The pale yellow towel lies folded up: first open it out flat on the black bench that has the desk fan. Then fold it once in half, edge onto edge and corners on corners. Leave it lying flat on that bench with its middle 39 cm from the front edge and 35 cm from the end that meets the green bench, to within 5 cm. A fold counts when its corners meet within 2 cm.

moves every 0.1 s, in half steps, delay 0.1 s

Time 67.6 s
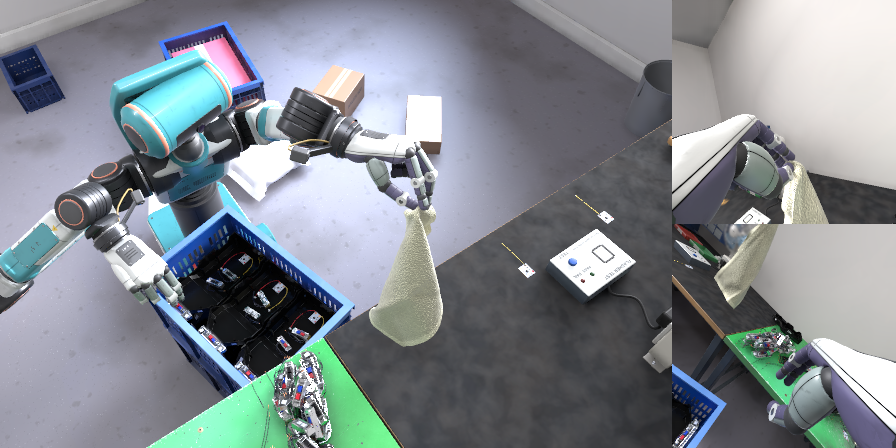C554 R415725374519597483573474437030t515525622i523570623m507570623r491531579l482532571e322735386 L527661376547564440418556496000t516456619i524442622m506443622r492472564l483469556e482704462

L495502505476478513500
L493502505476476511500
L495502505476476511500
L492502503476478513500
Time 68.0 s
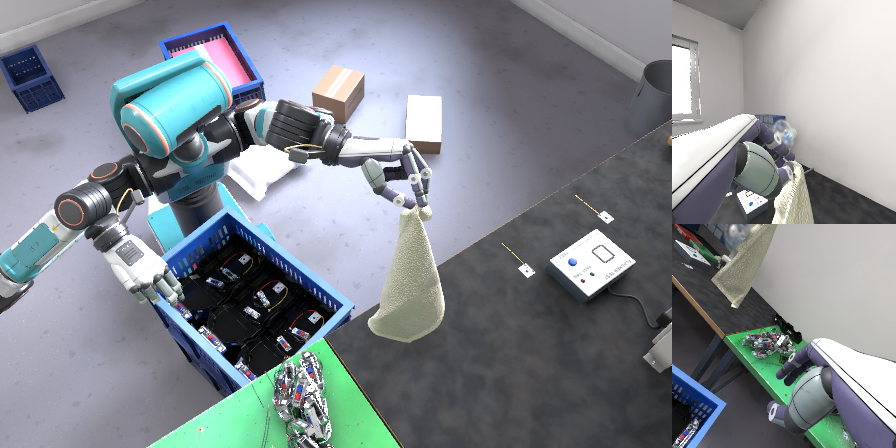C554 R415725374519597483573474437030t515525622i523570623m507570623r491531579l482532571e322735386 L526662377553557437416546471000t515456619i524442622m506442622r492472564l483469556e477704459

L493502505476478513500
L493502505477478510500
L492502503479480510500
L494500503483484509500
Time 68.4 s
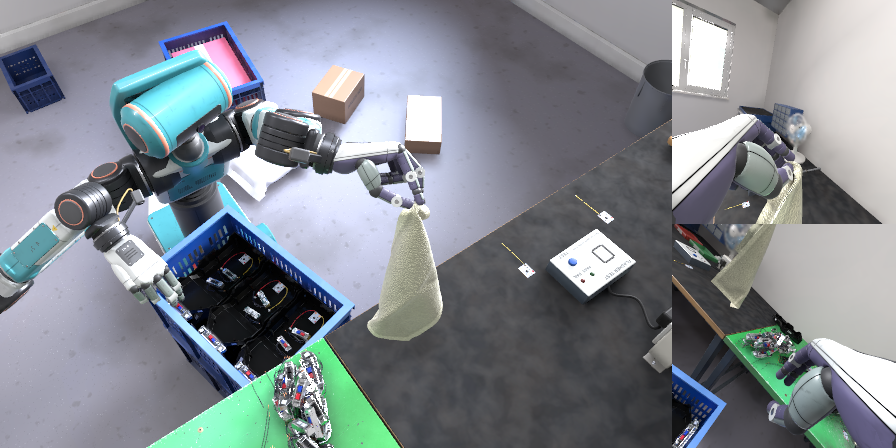C554 R415725374519597483573474437030t515525622i523570623m507570623r491531579l482532571e322735386 L525662377558551437419531450000t515456619i524442622m506442623r492472564l483469556e469702455

L496498503489490506500
hold
hold
hold
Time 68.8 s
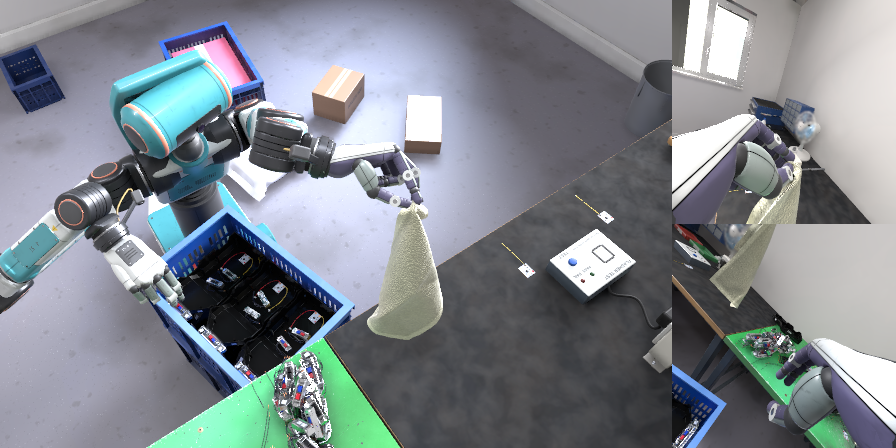C554 R415725374519597483573474437030t515525622i523570623m507570623r491531579l482532571e322735386 L524662377560548437421524443000t515456619i524442622m506442623r492472564l483469556e464700454

hold
hold
hold
hold
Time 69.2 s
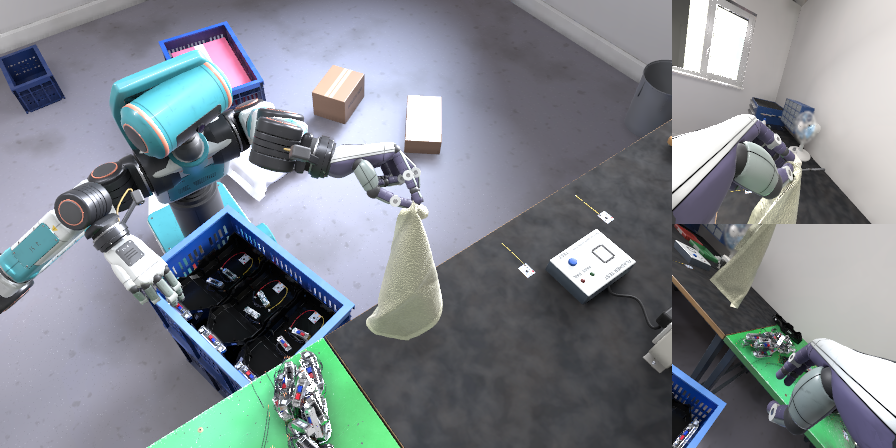C554 R415725374519597483573474437030t515525622i523570623m507570623r491531579l482532571e322735386 L524662377560549437421524443000t515456619i524442622m506442623r492472564l483469556e464700454

hold
hold
hold
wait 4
R504498501 L492504499e509496504
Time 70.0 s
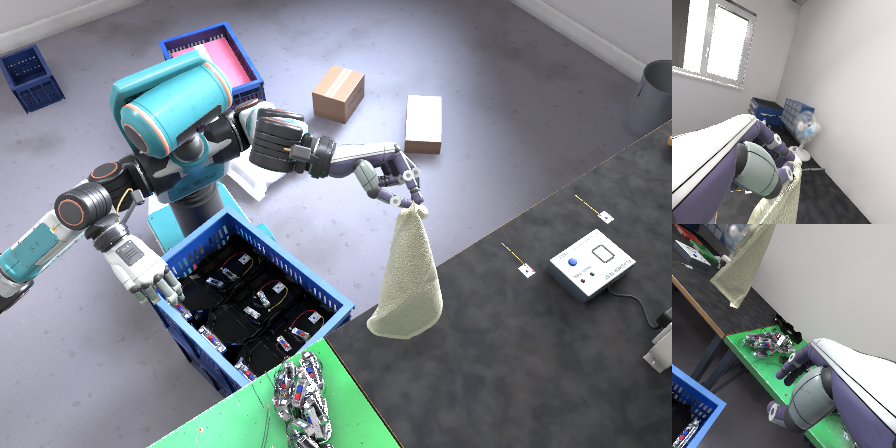C554 R415725374519597483573474437030t515525622i523570623m507570623r491531579l482532571e322735386 L524662377560549437421524443000t515456619i524442622m506442623r492472564l483469556e464700454

R511498502 L483510495e515502505
R516498501 L472520491e523508502
R523498502 L458530483e520512498
R527498501 L456534482
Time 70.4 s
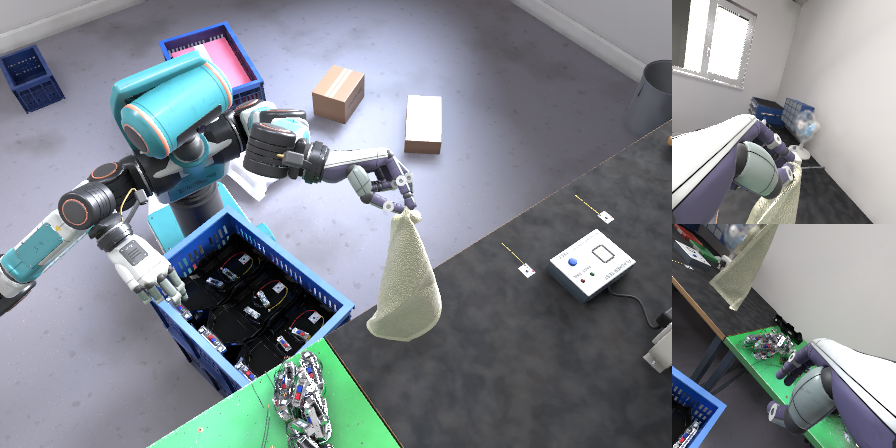C554 R418725374519597483573474437030t515525622i523570623m507570623r491531579l482532571e326734385 L519666376561548437421525443000t515456619i524442622m506442623r492472564l483469556e469702455

R529498501 L458538479
R523496502 L472536481
R514496501 L491538483
R508498501 L513540483e517516495
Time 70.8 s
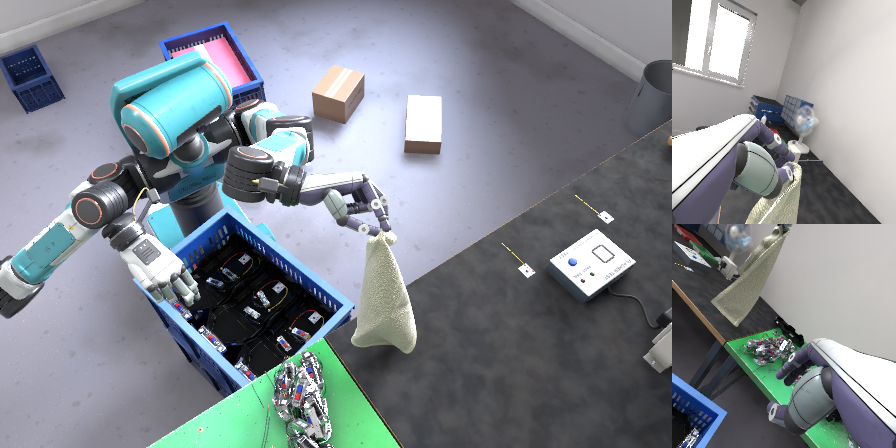C554 R423724374519597483573474437030t515525622i523570623m507570623r491531579l482532571e331733383 L512674371561548437421525443000t515456619i524442622m506442623r492472564l483469556e471707453

L529542482
L538540485
L540542485
L545540488502502502500
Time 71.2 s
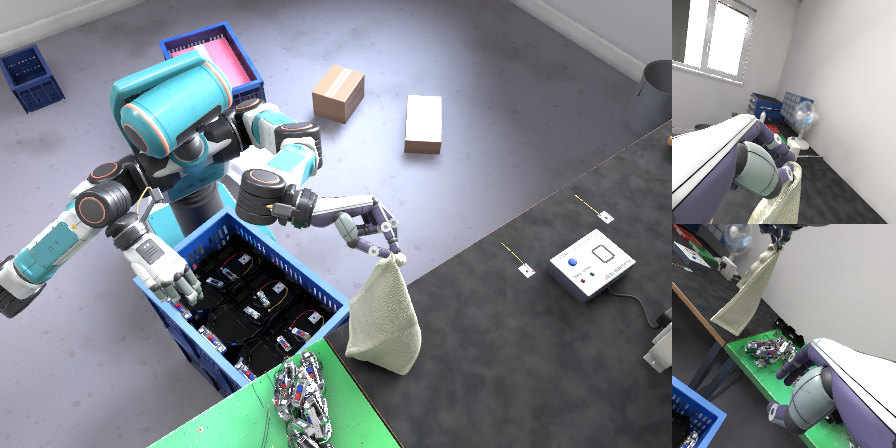C554 R424724374519597483573474437030t515525622i523570623m507570623r491531579l482532571e331733383 L518684367561549437421524443000t515456619i524442622m506442623r492472564l483469556e476712452

L549536489504504501500
L551534491506506501500
L554532494506508501500
R500500502 L556532496506508501500
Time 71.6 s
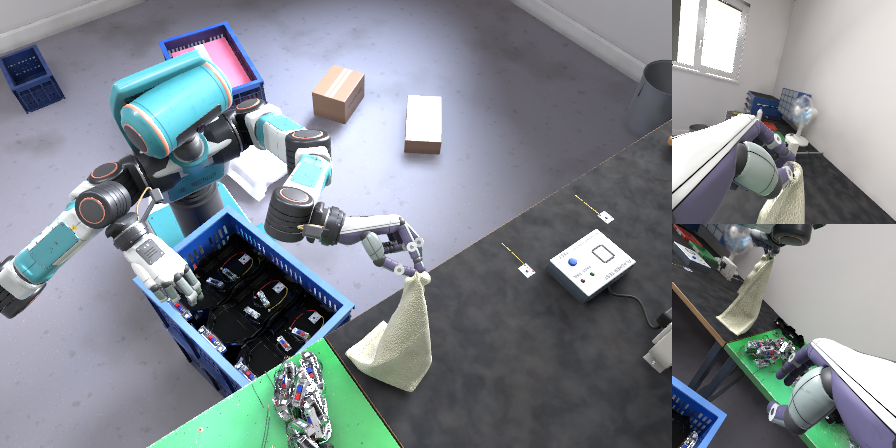C554 R424724374519597483573474437030t515525622i523570623m507570623r491531579l482532571e331733383 L529693364558552437419526447000t515456619i524442622m506442623r492472564l483469556e481717453

R504500501 L556532496509510502500
R513500502 L555532500511512502500
R523502504 L557530510513514502500
R532504506 L558532516516518501500
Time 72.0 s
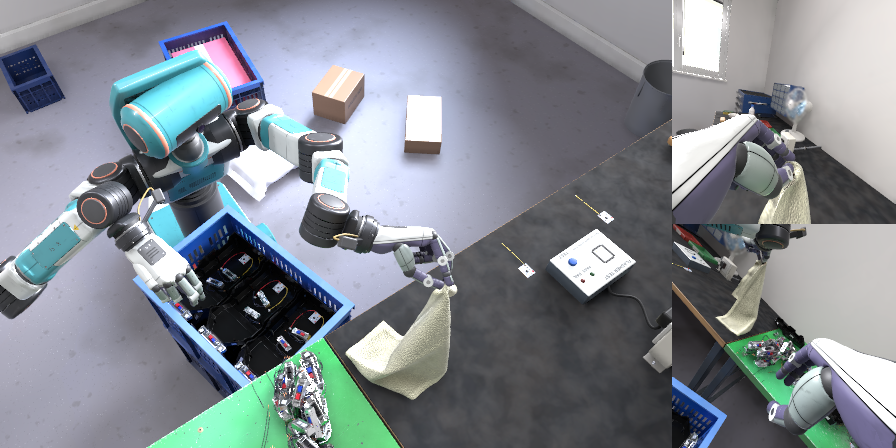C554 R426725374519597483573474437030t515525622i523570623m507570623r491531579l482532571e333732383 L542700364552557436415528456000t515456619i524442622m506442623r492472564l483469556e489721456

R538504507 L558532518518520501500
R542504507 L559532520518520501500
R542506507 L557532520518520501500
R546506506 L555534522520520500500
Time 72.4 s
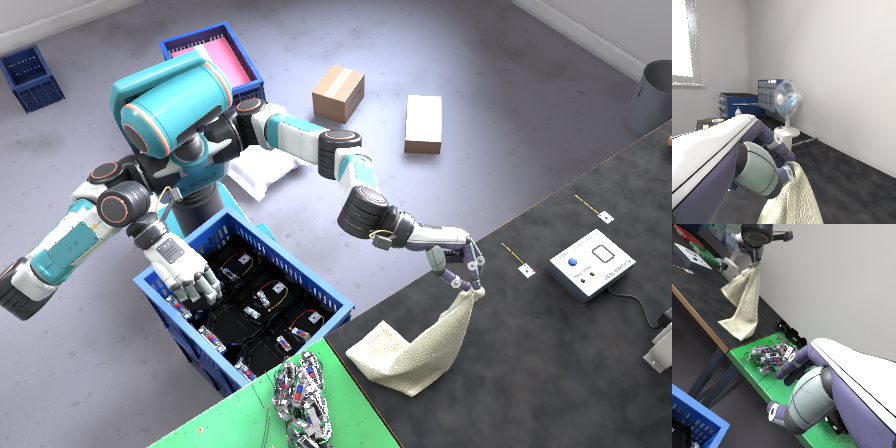C554 R435726376519597483573474437030t515525622i523570623m507570623r491531579l482532571e341731381 L555708368542566438409533474000t515456619i524442622m506442622r492472564l483469556e498725463

R550506507502500498500 L553536525520520498500
R554510506504500497500e542496496 L550536529519520494500
R560512505503500495500e542494498 L547536532521522492500
R564510507503500495500 L543538535523522492500
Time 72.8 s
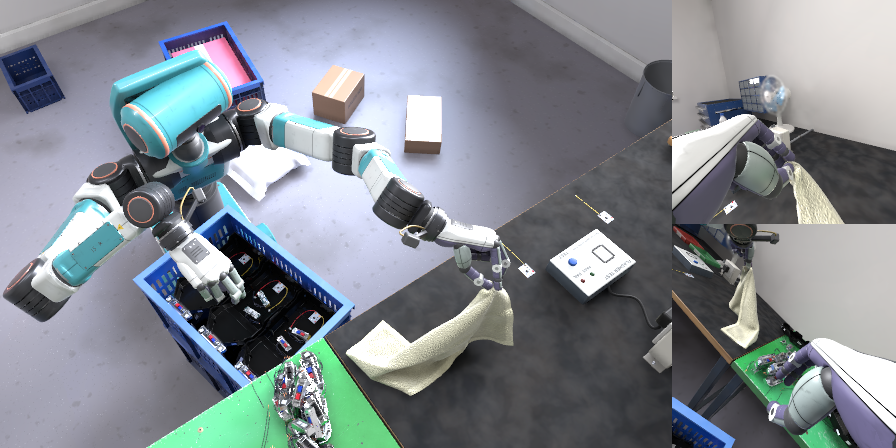C554 R446728377520597485573474436030t515525622i523570623m507570623r491531579l482532571e351730380 L566717373534575443408538494000t516457620i524442622m506443622r492472564l483469556e506730471

R564512507505500495500 L541540535525522491500
R562512507505500495500 L541538535523522492500e528514540
R556510506503500495500 L536532532521520492500e521510537
R542506505 L527522524515514495500
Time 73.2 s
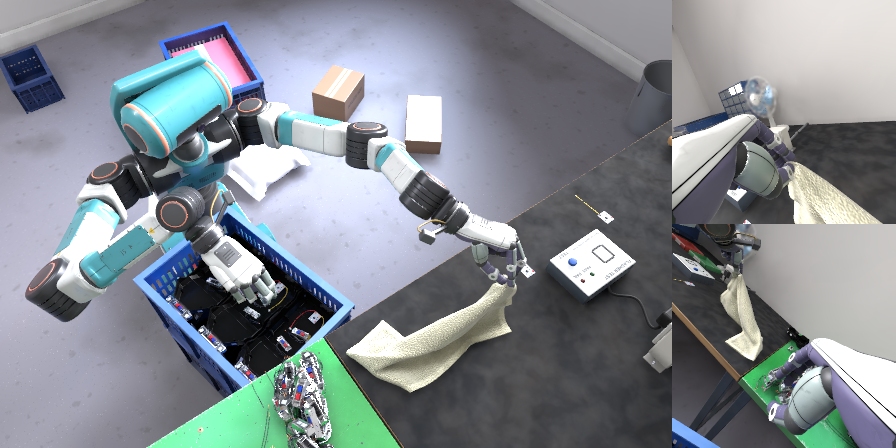C554 R461731378524596488572474435030t515525622i523570623m507570623r491531579l482532571e363731380 L576726381531582452411543517000t516457620i524442622m506443622r492472564l483469556e512734479

R525504504502500498500 L517514515509508496500
R513500502 L508506509
hold
L498498500500500500500
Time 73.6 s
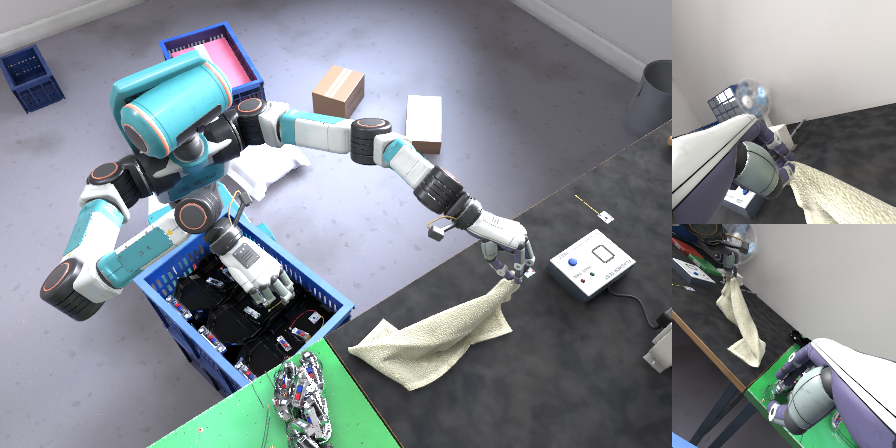C554 R466732379525596489571474435030t515525622i523570623m507570623r491531579l482532571e366731380 L579730384530584456414544524000t516457620i524442622m506443622r492472564l483469556e513735481

hold
hold
hold
L498498498
R498498502
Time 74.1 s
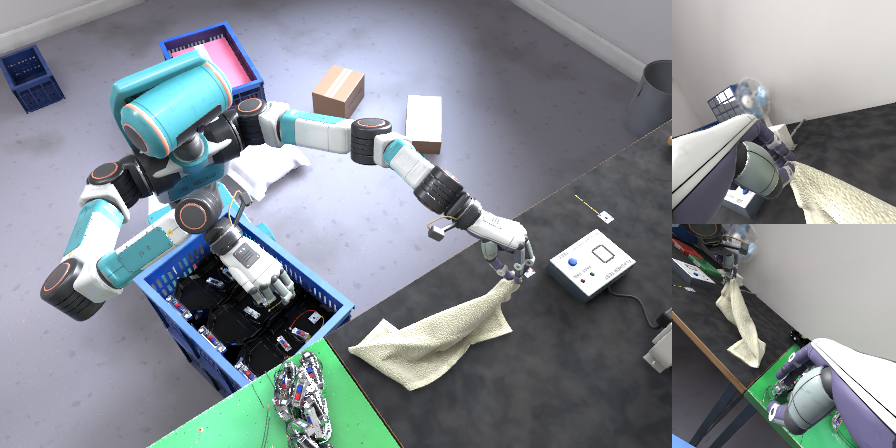C554 R466732379525596489571474435030t515525622i523570623m507570623r491531579l482532571e366731380 L579730384530584456413544524000t516457620i524442622m506443622r492472564l483469556e513735481

hold
R498498500
R498498500
hold
R506502501502502500500t500499500i500501500m500501500
